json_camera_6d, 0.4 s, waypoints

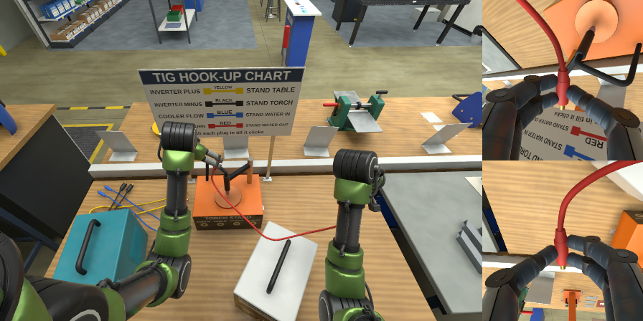R 337 113 693, 5 51 86, -99 16 -4, 8, tips 0 -14 144, 12 12 146, -12 11 146. L -90 8 758, 52 34 78, -79 -15 59, 7, tips 0 12 144, 12 -13 146, -12 -11 146. Base. Camera 978, 0 -67 -74
{"right": {"position": [0.337, 0.113, 0.693], "rotation": [0.156, 0.848, -0.507, -0.986, 0.160, -0.036], "gripper": 0.008, "thumb": [0.000, -0.014, 0.144], "index": [0.012, 0.012, 0.146], "middle": [-0.012, 0.011, 0.146]}, "left": {"position": [-0.090, 0.008, 0.758], "rotation": [-0.318, 0.928, -0.192, -0.794, -0.150, 0.590], "gripper": 0.007, "thumb": [0.000, 0.012, 0.144], "index": [0.012, -0.013, 0.146], "middle": [-0.012, -0.011, 0.146]}, "base": [0.000, 0.000, 0.000]}

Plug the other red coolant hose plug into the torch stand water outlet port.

{"right": {"position": [0.337, 0.113, 0.694], "rotation": [0.158, 0.847, -0.508, -0.986, 0.161, -0.037], "gripper": 0.000, "thumb": [0.000, 0.017, 0.126], "index": [0.012, -0.015, 0.131], "middle": [-0.012, -0.015, 0.132]}, "left": {"position": [-0.091, 0.007, 0.759], "rotation": [-0.320, 0.928, -0.193, -0.793, -0.151, 0.590], "gripper": 0.000, "thumb": [0.000, -0.017, 0.126], "index": [0.012, 0.013, 0.131], "middle": [-0.012, 0.016, 0.131]}, "base": [-0.027, 0.112, -0.075]}
